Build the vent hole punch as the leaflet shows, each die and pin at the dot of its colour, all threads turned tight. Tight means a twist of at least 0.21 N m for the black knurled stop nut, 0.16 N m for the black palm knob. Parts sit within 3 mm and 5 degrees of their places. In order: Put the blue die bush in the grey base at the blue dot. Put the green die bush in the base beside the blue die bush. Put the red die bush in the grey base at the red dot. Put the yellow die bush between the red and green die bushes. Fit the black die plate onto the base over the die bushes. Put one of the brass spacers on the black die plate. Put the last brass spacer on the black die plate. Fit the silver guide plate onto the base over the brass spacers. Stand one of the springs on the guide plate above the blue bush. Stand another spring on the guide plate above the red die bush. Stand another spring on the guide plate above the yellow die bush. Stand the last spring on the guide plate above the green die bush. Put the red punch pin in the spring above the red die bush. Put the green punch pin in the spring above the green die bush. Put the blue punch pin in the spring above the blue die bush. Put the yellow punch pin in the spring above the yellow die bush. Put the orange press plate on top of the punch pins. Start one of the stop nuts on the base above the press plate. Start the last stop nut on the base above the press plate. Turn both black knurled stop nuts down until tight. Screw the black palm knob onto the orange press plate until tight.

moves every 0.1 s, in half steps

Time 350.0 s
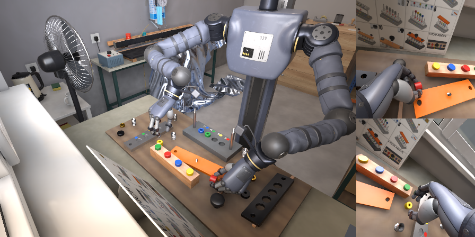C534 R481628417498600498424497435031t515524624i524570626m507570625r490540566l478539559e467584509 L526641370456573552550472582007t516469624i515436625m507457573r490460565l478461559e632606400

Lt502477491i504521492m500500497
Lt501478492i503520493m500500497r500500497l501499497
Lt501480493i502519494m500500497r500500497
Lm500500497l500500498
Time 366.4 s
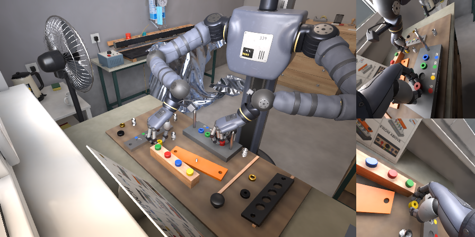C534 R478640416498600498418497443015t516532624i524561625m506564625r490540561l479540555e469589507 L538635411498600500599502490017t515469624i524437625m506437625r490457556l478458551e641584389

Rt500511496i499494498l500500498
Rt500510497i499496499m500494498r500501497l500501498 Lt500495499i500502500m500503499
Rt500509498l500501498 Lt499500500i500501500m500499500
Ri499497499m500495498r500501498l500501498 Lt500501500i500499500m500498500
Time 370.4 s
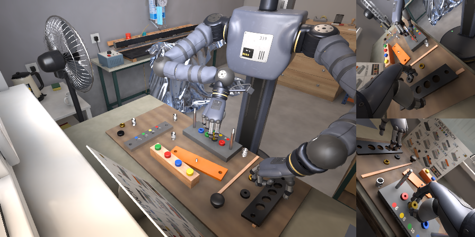C534 R533632418499600498457498410017t515531624i524561625m506564625r490543558l478541552e479591490 L565632354509599491568487428066t515494624i524413625m506413626r490460566l478461559e635575386

Ri499499500r500500501l500499501
Rt500506499m500496499
R499502498505500497500t500507498i500498499l501500500 L501508502
R496504493516500492500r500500499 L502524504497502499500
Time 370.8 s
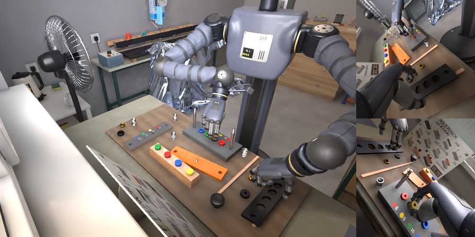C534 R532633418500600501457501410017t515531624i524561625m507564625r490542559l478541553e479591490 L565633354509599490568487428066t515494624i524413625m506413626r490460566l478461559e636576386

R498504492516500492500t500505499 L502538504
R500504496509500495500i500498500 L501540502
R501504497t500507498 L500530500
R499504498 L500514500
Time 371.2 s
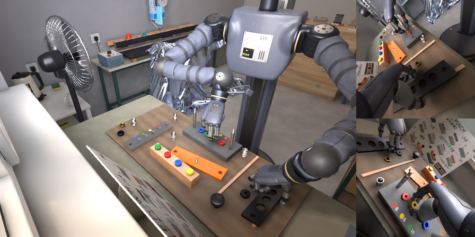C534 R532634417504600507457508410017t515531624i524561625m507564625r490542558l479541552e479591489 L565640354510599490567486428066t515494624i524413625m506413626r490460566l478461559e635579387

R500504500496500502500t500506498 L504506498
R501506502491500505500t500505499 L508502494
R502506504488500506500t500504499m500497498r500500501 L511500490
R501508506488500506500m500496498l500500501 L511500487
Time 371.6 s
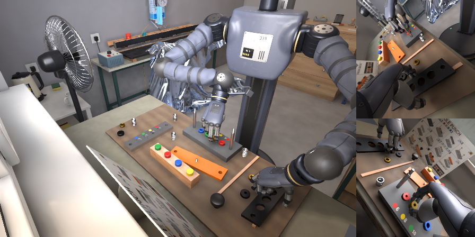C534 R532635417500600500457501410017t515530624i524561625m507564625r490542558l479541552e479592490 L566640353510599490567486428067t515494624i524412625m506412626r490460566l478461559e635579387

R500506504491502505500i499499500 L511500487
L511500487m500502500
Rt500506499 L511500487i499503500
L513500486m500503499
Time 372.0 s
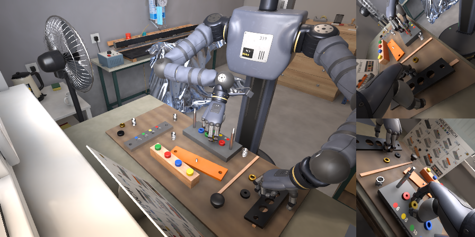C534 R532635417499600498457497410017t516530624i524562626m507564625r490542559l478541553e479593491 L569640350509599490567486427068t515494624i524411625m506411626r490460566l478461559e635579387

L511500490
L506500495i500504500m500504499
R500500500t499504499m499497499 L502498499m500503500
Rt499503499m499498499r500499501 L497496504
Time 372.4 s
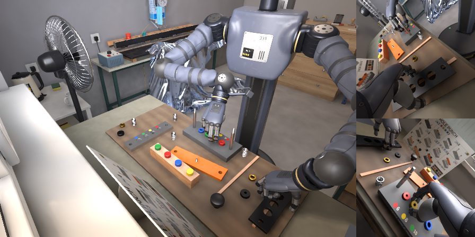C534 R533635417499600498457498410017t516530624i523562626m506564625r490542559l478541553e479593491 L570640349510599489567486428064t515494624i523414625m506414625r490460566l478461559e635579387

Ri500499499l501499501 L494492505504500503500m500501501
Rt499503499r500499502l501499502 L496486505509500509500i500499500m500499500
L497482504514500513500i500498500m500498500
Rt499507498i500498500m500496499 L498482501514500513500m500498500
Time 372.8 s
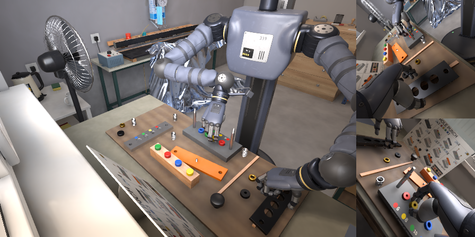C534 R532635417499600498457498410018t515530624i524562625m506564625r490541561l479540555e479593491 L569637351503600496568495427065t515494624i523413625m506413625r490460566l478461559e635579387

Rt500509498i500497500m500495499r500501498l500501499 L498488501512500510500e496494500
Rt500510497i499496499l500501498 L498492501507500505500
Rt500509498m500494498r500501497 L500496500504500503500
Rt500507498i499497499m500495498r500501497l500501498
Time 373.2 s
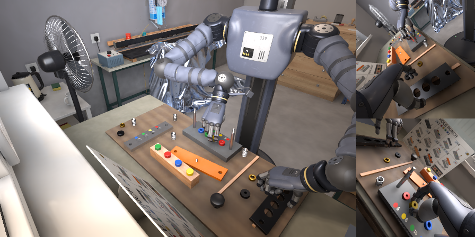C534 R532636418499600498457498410016t515531624i523561625m506564625r490542558l478541553e479593491 L568636351499600501568502427066t515494624i524413625m506413625r490460566l478461559e635578387

Rt500506499i500498500m500496499
Rt500505499r500500499
Ri500499500r500500501
Rt499504499m500497498r500499502l501499501
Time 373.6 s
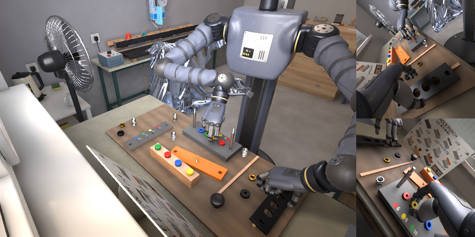C534 R532636417499600498456498410017t515531624i524561626m506564626r490542558l478542552e479593491 L568636351499600501568502427066t515494624i524413625m506413625r490460566l478461559e634579387

Rt499503499r500499502l501499502
Rt499502500m500498499r500499503l501499503
Ri500500499r500499503l500499503
Rt500501500i500500499m500499500r500500501l500500501
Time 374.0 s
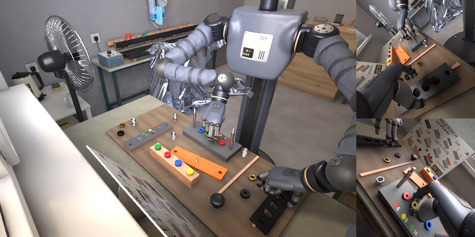C534 R532635417499600498456498410018t515530625i524561625m506564625r490541561l479540555e479593491 L568636351499600501568502427066t515494624i524413625m506413625r490460566l478461559e634579387

Ri500500501m500500499r500500498l500500498
Rt500499500i500501501m500501500r500500498l500501498
Rt500497500i500503501m500503500r500500498
Rt500496500i500504500m500504500
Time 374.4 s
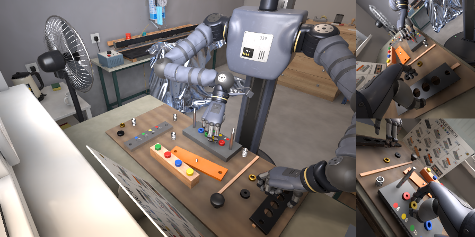C534 R532635417499600498456498410021t515528625i524563626m506566625r490541559l478541553e479593491 L568636351499600501568502427066t515494624i524413625m506413625r490460566l478461559e634579387

Rt500496500i500504500
Rm500501500
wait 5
Rt500499500
hold
hold
hold
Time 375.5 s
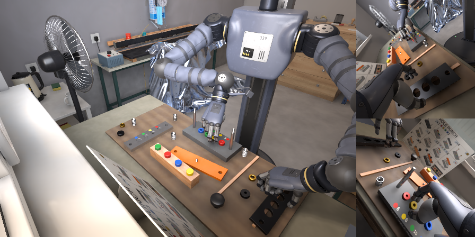C534 R532635417499600498457498410027t515525625i524567626m506568625r490541559l478541553e479593491 L568636351499600501568502427066t515494624i524413625m506413625r490460566l478461559e634579387

R501490502 L502502499505500504500
R501470502500498500500 L506506495514498513500
R496444500500496500500t500498500i500504499m500502500r500500502l501499502 L509514491518498518500
R486422503500492500500r500498503l501499504e478454498 L508520489517498516500
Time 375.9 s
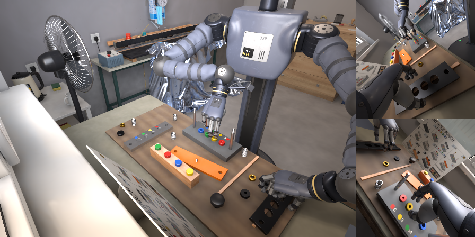C534 R532627418499600498458498409029t515524625i524568626m506569625r490541560l479540554e478591490 L569638350490599511568515428066t515494624i524413625m506413625r490460566l478461559e632581387

R465420511500490500500r500498504 L505520493510500511500
R439434521500488500500r500498503l500499504 L502512499505500504500
R415460528500486500500r500500502 L497504504
R402488533500486500500r500500502 L493502508
